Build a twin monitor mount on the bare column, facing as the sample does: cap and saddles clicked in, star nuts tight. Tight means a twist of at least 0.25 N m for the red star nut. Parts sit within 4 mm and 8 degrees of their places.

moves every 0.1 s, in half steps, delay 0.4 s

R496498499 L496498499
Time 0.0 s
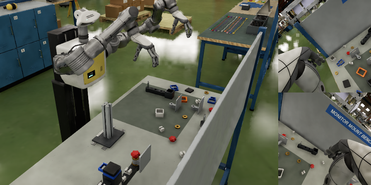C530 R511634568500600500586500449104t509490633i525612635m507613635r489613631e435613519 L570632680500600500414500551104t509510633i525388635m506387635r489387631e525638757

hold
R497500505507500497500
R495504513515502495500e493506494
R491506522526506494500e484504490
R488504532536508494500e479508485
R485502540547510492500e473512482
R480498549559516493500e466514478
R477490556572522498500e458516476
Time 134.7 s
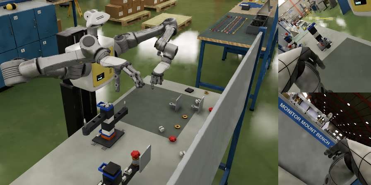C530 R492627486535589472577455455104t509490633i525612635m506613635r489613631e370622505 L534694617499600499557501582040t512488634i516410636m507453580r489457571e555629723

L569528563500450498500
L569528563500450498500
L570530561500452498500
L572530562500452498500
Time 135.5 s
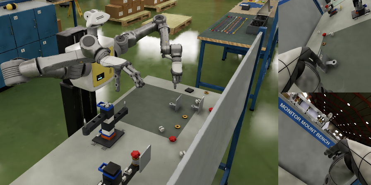C530 R492627486535589472577455455104t509490633i525612635m506613635r489613631e370622505 L564707643500600499490501600040t512488634i516410636m507453580r489457571e540632749

L568534559499452498500
L563534556500456498500
L556534550500460500500
L545532537500470498500
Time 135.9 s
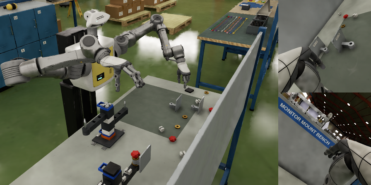C530 R492627486535589472577455455104t509490633i525612635m506613635r489613631e370622505 L581715658500600499450501587040t512488634i516410636m507453580r489457571e533633756

L531528526500478498500
L516516512
hold
hold
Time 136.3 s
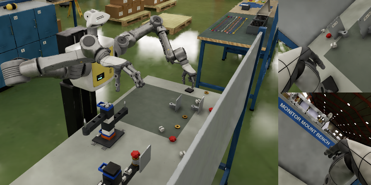C530 R493627486535589472577455455104t509490633i525612635m506613635r489613631e370622505 L592721668500600498429501570040t512488634i516410636m507453580r489457571e533636758

hold
hold
hold
L498498500
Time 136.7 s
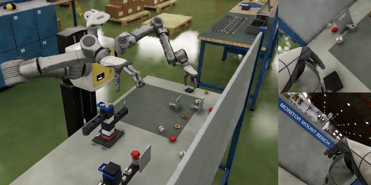C530 R492627486535589472577455455104t509490633i525612635m506613635r489613631e370622505 L596724671501600499424502565040t512488634i516410636m507453580r489457571e533638757

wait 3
L498512501500498500500
L496526501502496500500
L496528501
L498522500
L498514500
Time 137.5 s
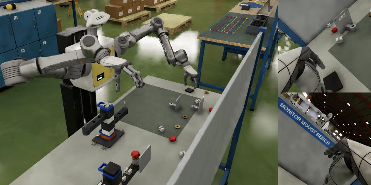C530 R492627486535589472577455455104t509490633i525612635m506613635r489613631e370622505 L595725671501600499424502565040t512488634i516410636m507453580r489457571e534639757

L498510501
hold
hold
hold
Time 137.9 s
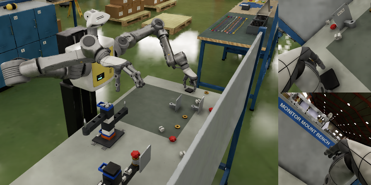C530 R493627486535589472577455455104t509490633i525612635m506613635r489613631e370622505 L595730670501600500423501564040t512488634i516410636m507453580r489457571e535641756

Lt501497500i500502500
Lt501496500i500504500
hold
Lt500498500i500504499
Lt500498500i500505499
Li500505500
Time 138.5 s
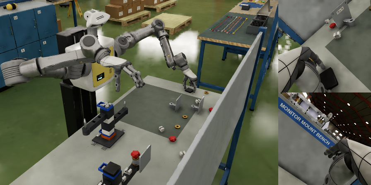C530 R492627486535589472577455455104t509490633i525612635m506613635r489613631e370622505 L595731671501600500423501564038t513486634i516411636m507453580r489457571e535642756

Lt500498500i500504500
Lt501497500i500504500
Lt500498500i500503500
Lt500490499i501510499m500500497r500500498
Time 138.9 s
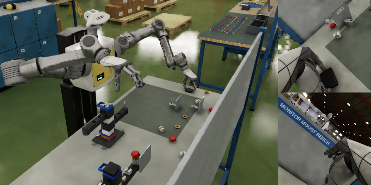C530 R492627486535589472577455455104t509490633i525612635m506613635r489613631e370622505 L595731671501600500423501564032t513483634i516417635m507453580r489457571e535642756

Lt501482497i502518496r500500497
Lt501479496i502520495m500500496r500500497
Lt501477496i502522495m500500497r500500497
Lt501477495m500500497r500500497
Lt502477495m500500497r500500497
Lt502477495m500500497r500499497
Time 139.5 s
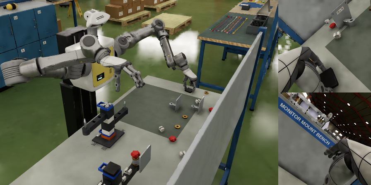C530 R492627486535589472577455455104t509490633i525612635m506613635r489613631e370622505 L595731671501600500423501564028t513482634i517421635m507453578r489457569e535642756

Lt501478496m500500497r500499497
L495486495500502500500t501478496m500500497r500499497
L488464481500504500500t501478496m500500497r500499497
L475446459500508500500t501478496m500499497
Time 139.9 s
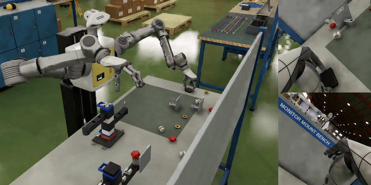C530 R492627486535589472577455455104t509490633i525612635m506613635r489613631e370622505 L595731671501600500423501564028t513481634i516421635m507453574r489456566e535642756

L458436433500514500500t501478496r500499499
L448436416500520500500t501478496m500499498r500499499e522484474
L442442413500520500500t501478496e528488467
L438446412500520500500t501478496e531492464
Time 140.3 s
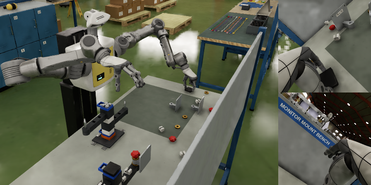C530 R493627487535589472577455455104t509490633i525612635m506613635r489613631e370622505 L594727668501600499425501566028t513481634i516421635m507453570r489455561e535640756

L434450411500522500500t501478496
L432452410500522500500t501478496
L432454412500522502500t500478496
L430458414500522502500t500478496
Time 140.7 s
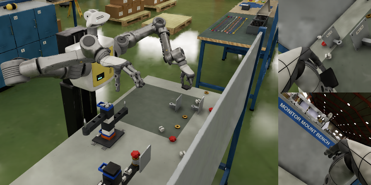C530 R492627486535589472577455455104t509490633i525612635m506613635r489613631e370622505 L584715652501600499433501574029t513481634i516421635m507452567r489454560e539637752

L428458413498522500500t500478495
L427460415498522500500t500478495e538486423
L425460415500524500500t500478495
L423462416500524502500t500478496
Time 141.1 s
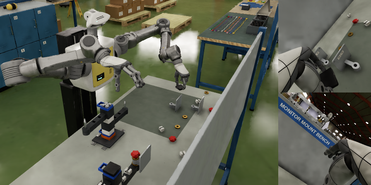C530 R492627486535589472577455455104t509490633i525612635m506613635r489613631e370622505 L568704630501600500448501585029t513481634i516421635m507452567r489454560e549637738

L422462418500522502500t500478496
L422462420500522500500t500478496
L420464420498524500500t500478496
L420466420498524501500t500478496e511478400
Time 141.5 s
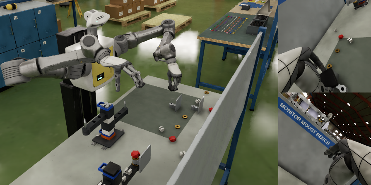C530 R492627486535589472577455455104t509490633i525612635m506613635r489613631e370622505 L554696613501600500461501592028t513481634i516421635m507452567r489454560e556634725

L417466423498522501500t500478495e505474400
L415466425500522500500t500478495
L414468427500524500500t500478495
L414470427498524501500t499478496i503522495
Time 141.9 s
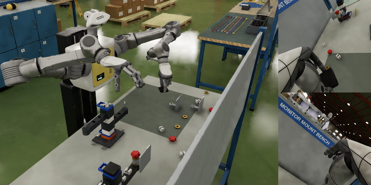C530 R492627486535589472577455455104t509490633i525612635m506613635r489613631e370622505 L537688595501600500478500598029t513481634i516421635m507452567r489454560e561631704

L414470429498524501500t499478496
L411472430498524501500t499478496e472478401
L409474432498524500500t499477495
L407474433498524500500t499477495
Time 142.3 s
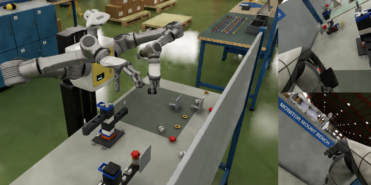C530 R492627486535589472577455454104t509490633i525612635m506613635r489613631e370622505 L518681577501600500496500600028t513481634i516421635m507452567r489454560e561625680

L406476435498524501500t499477495
L406480435498524501500t499477495
L404484437498524501500t499477495
L406490443498522500500t499477495e443496417
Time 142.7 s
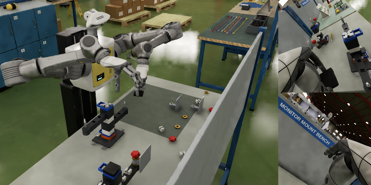C530 R492627486535589472577455454104t509490633i525612635m506613635r489613631e370622505 L499676561500600500514500599029t513481634i516421635m507452567r489454560e555620658

L413500451498520500500t499477495e445498428
L429510463498516501500t499477495
L450520476498512501500t499477495
L474520488t499477495
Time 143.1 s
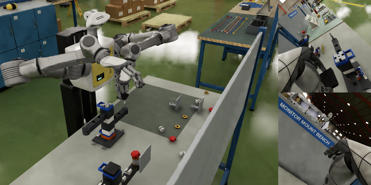C530 R492627486535589472577455454104t509490633i525612635m506613635r489613631e370622505 L475672544500600500534500594029t513481634i516421635m507452567r489454560e541617633

L490510498t499477495
Lt499477495
Lt499477495
Lt499477495
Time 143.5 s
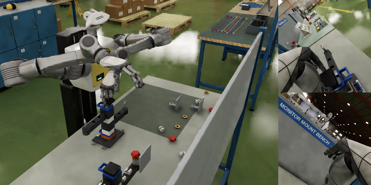C530 R492627486535589472577455454104t509490633i525612635m506613635r489613631e370622505 L462674536500600500544500590029t513481634i516421635m507452567r489454560e534619625

Lt499477495
Lt499477495
L501500504t499477495
L501498506500502500500t499477495
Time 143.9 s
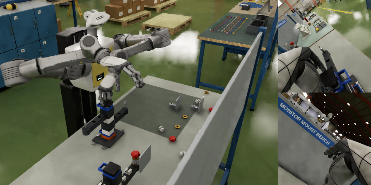C530 R492627486535589472577455455104t509490633i525612635m506613635r489613631e370622505 L461675536500600499544501590029t513481634i516421635m507452567r489454560e534620623

L501498504t499477495
Lt499477495
Lt498478495
L499498504t498478495
L496500507502500500500t498478495
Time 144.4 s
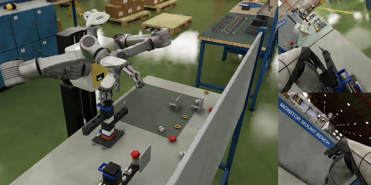C530 R492627486535589472577455455104t509490633i525612635m506613635r489613631e370622505 L461676536500600499545501589029t513481634i516421635m507452567r489454560e534620624

L496500509504502501500t498478495
L496500507t498478495
Lt498478495
Lt498478495
L499498504t498478495
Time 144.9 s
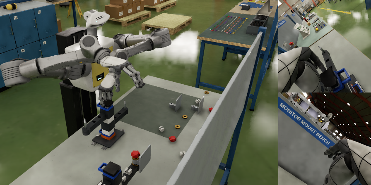C530 R492627486535589472577455455104t509490633i525612635m506613635r489613631e370622505 L461676536499600501545500589029t513481634i516421635m507452567r489454560e534620624

Lt498478495
Lt498478495
Lt498478496
Lt498478496
L500500502t498478495
L499504504t498477495
L499508504t498477495
L499510504t498477495
L499506504t498477495
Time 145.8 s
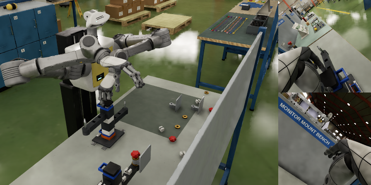C530 R492627486535589472577455455104t509490633i525612635m506613635r489613631e370622505 L461676537499600501546499589029t513482634i516421635m507452567r489454560e534620623

L500502502t498477495
Lt498477495
Lt498477495
Lt498477495
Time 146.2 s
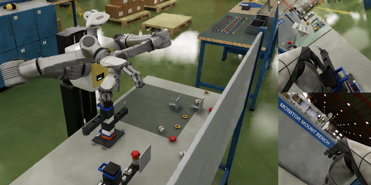C530 R492627486535589472577455455104t509490633i525612635m506613635r489613631e370622505 L461678537499600501546499589029t513481634i516421635m507452567r489454560e534622623

Lt499488498i502511498
Lt500499500i500500501
Lt500501500i500499500
hold
Lt500501500i500500499
Li500499500
Lt500504500i500495500m500500501r500500501
Lt499505500i500493500m500501506r500502505
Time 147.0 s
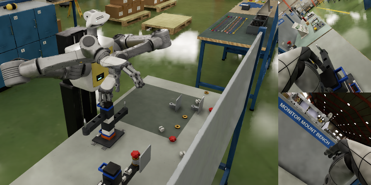C530 R492627486535589472577455455104t509490633i525612635m506613635r489613631e370622505 L461678537499600501546499589032t513484634i516419636m507452567r489454560e534622623

Lt500503500i500495500m500502508r500501506
L499498504t500499500m500502508r500501506
Lm500500506r500501506
Lm500499504r500501505
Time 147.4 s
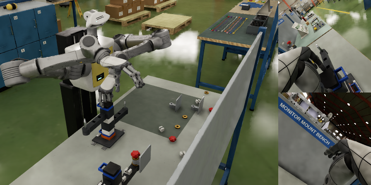C530 R492627486535589472577455455104t509490633i525612635m506613635r489613631e370622505 L461678537499600501546499589037t512487634i516415636m507452569r489454562e534622623

L499490504t500499500m500499503
L499476504
L500476502
L500488502
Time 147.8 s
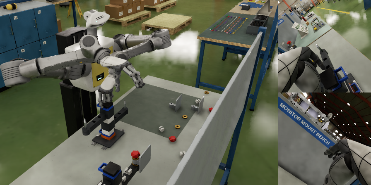C530 R492627486535589472577455455104t509490633i525612635m506613635r489613631e370622505 L461678537499600501546499589037t513486634i516413636m507453578r489456570e534622623

hold
hold
L499498504i500502500
L499498504498500501500t501497500i500505500
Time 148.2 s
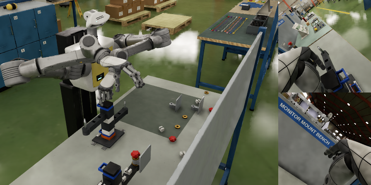C530 R492627486535589472577455455104t509490633i525612635m506613635r489613631e370622505 L461675537499600501546499589037t513486634i516413636m507453580r489456571e534620624

Lt501494500i500508500
L501498504498500500500t502491500i500510500
L501498504498500500500t502491500i500511500
Lt501492500i500506500
hold
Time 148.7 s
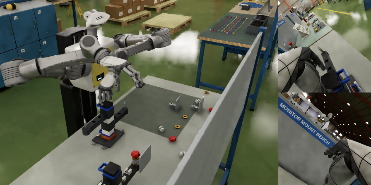C530 R492627486535589472577455455104t509490633i525612635m506613635r489613631e370622505 L461675537499600500546500589033t513484634i516416636m507453580r489456571e534620624

L499498506498500500500t501487497i502517495m500500499r500500499
Lt500501500i500502500m500500501r500500501
L499498504498502501500t500501501i499499501m500500501
Lt500496500i500502500m499500500r500500501
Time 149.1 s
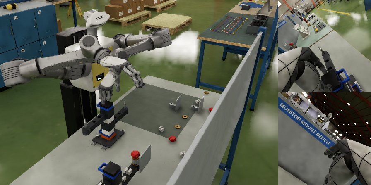C530 R492627486535589472577455455104t509490633i525612635m506613635r489613631e370622505 L461675537499600500546501589017t515473634i517427636m507453580r489456571e535620624

L501500504498500500500t503472491i505527489m500500497r500500497
L501506504t500500501i500497500m500500499r500501500
L499512504t498508502i496488503m500500501
L498516501r500500501
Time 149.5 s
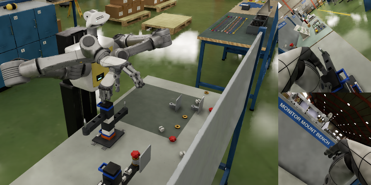C530 R492627486535589472577455455104t509490633i525612635m506613635r489613631e370622505 L461675537498600498547502588013t515471634i517431635m507453581r489456572e535621625

L499520504t499507501i498495501
L499526504t499507502i498496501
L501530504t498508502i497495501
L500530502t498510503
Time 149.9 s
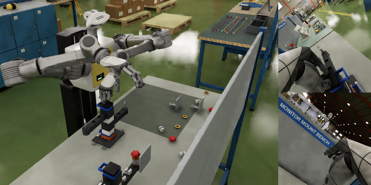C530 R492627486535589472577455455104t509490633i525612635m506613635r489613631e370622505 L461676537498600497547503588005t516464633i518433635m507453580r489457571e536622625

L500530502t498511503i497494501
Lt498512503i497494501
Lt497513503i497493501
Lt497514503
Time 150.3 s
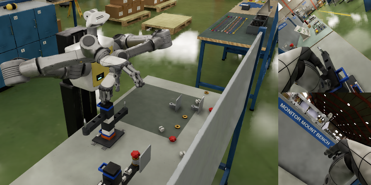C530 R492627487535589472577455455104t509490633i525612635m506613635r489613631e370622505 L461676537498600497547504588005t516464632i517432635m507453580r489457571e536623624

L501522502t497515503
L501514504t497517504i497492502
L501498504t497518504i497492502
L501484504t497518503
L501484504t498514501i500501499
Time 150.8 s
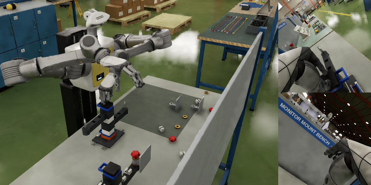C530 R492627486535589472577455455104t509490633i525612635m506613635r489613631e370622505 L461676537498600498547503588005t516464633i516432635m507453580r489457571e536622624

L501488506t501496499i501504499
Lt502489498i501504499
Lt502489498
hold
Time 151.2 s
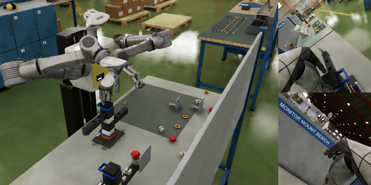C530 R492627486535589472577455454104t509490633i525612635m506613635r489613631e370622505 L461675537499600498546502589025t513480636i515424637m507453580r489457571e535621625

hold
L521496507500492500500t500503500i500496500e507492512
L546496513500480500500t499506500i500494500
L572508517500470500500
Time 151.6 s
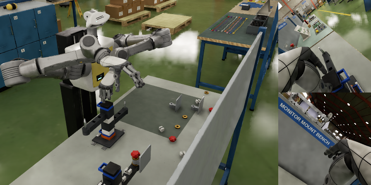C530 R492627486535589472577455455104t509490633i525612635m506613635r489613631e370622505 L461674537499600498546503589014t515471634i516429636m507453580r489457571e536621625

L590526519500464500500
L596536520500462500500
L596544520500462500500
L592548519500462498500
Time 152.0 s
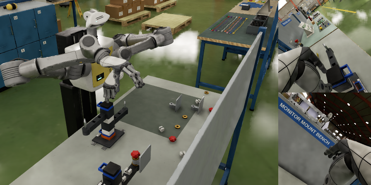C530 R492627486535589472577455455104t509490633i525612635m506613635r489613631e370622505 L470674539499600498534503594020t514475634i517424636m507453580r489457571e540620630

L592548519500462498500
L590550519500462498500
L590556521500462500500e526540531
L590558521500464500500e524542530
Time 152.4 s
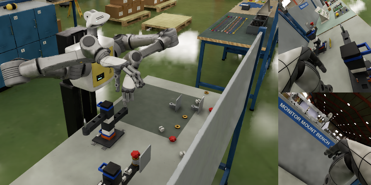C530 R492627486535589472577455455104t509490633i525612635m506613635r489613631e370622505 L492684543499600497506503600022t514476634i517423636m507453580r489457571e549626640

L588560518500464498500e521546525
L584566517500466498500e516548520
L580570517500466498500
L570570516500470498500
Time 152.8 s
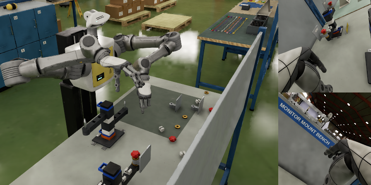C530 R492627486535589472577455455104t509490633i525612635m506613635r489613631e370622505 L509694546499600497481502598022t514476634i517423636m507453580r489457571e554633646

L557568513500476500500
L535562508498486500500
L519550506499492498500
L507528504
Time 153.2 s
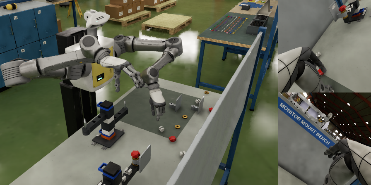C530 R492627486535589472577455454104t509490633i525612635m506613635r489613631e370623505 L528709550500600498456502590022t514476634i517423636m507453580r489457571e558643652

hold
hold
hold
hold
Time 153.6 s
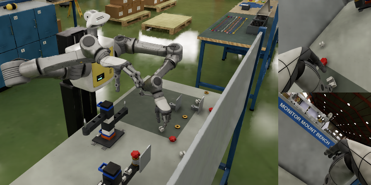C530 R492627486535589472577455455104t509490633i525612635m506613635r489613631e370623505 L535722551501600498447502585022t514476634i517423636m507453580r489457571e559655654

L499510504e499500498
L499520506e499508498
L499524504
L500522502500500500500
L499516504
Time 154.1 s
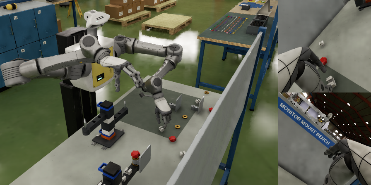C530 R492627486535589472577455455104t509490633i525612635m506613635r489613631e370622505 L535723551501600498447503585022t514476634i517423636m507453580r489457571e559655654

L500508502
L500504502
hold
hold
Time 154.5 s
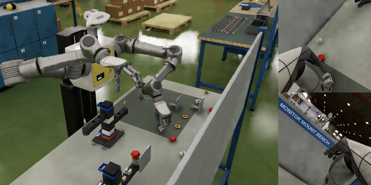C530 R492627486535589472577455455104t509490633i525612635m506613635r489613631e370622505 L535728551501600498447502585022t514476634i517423636m507453580r489457571e559658653

hold
Lt501496500i500504500
Lt501495500i500506500
Lt501495500
Lt501496500i500506500
Lt501496500i500506500
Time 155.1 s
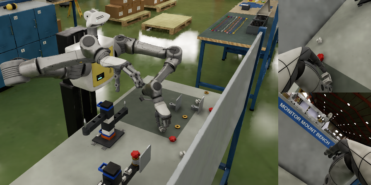C530 R492627486535589472577455455104t509490633i525612635m506613635r489613631e370622505 L535729551501600498447502585022t514476634i517423636m507453580r489457571e559659653

Li500506500
Lt500495499i500506498
Lt501485495i502516494m500500497r500500498
Lt502474491i504525490r500500497
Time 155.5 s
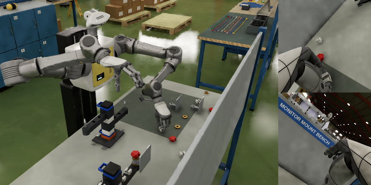C530 R492627486535589472577455455104t509490633i525612635m506613635r489613631e370622505 L535729551501600498447502585013t515470634i517429636m507453580r489457571e559659653

Lt503472490i505526489m500500496r500500497
Lt503472490i505527489m500500497r500500497
Lt503472490m500500497r500500497
Lt503472490m500500497r500500497
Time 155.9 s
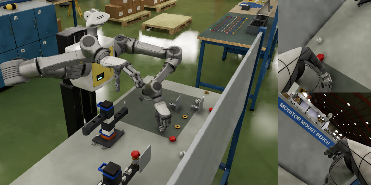C530 R492627486535589472577455455104t509490633i525612635m506613635r489613631e370622505 L535729551501600498447502585010t515469634i517433635m507453579r489456570e559659653

Lt503472490m500500497r500499497
Lt503472490m500500497r500499497
L500484502t503472490m500500497r500499497
L500458502t503472490m500500497
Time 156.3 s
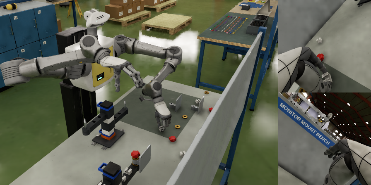C530 R492627486535589472577455455104t509490633i525612635m506613635r489613631e370622505 L535729551501600498447502585010t515469634i518433635m507453575r489456566e559659653

L499442504t503472490m500500497r500499498
L499442504t503472490m500499498
L500458502t503472490m500499498r500498499
L500478502t503472490i504526489e499482498
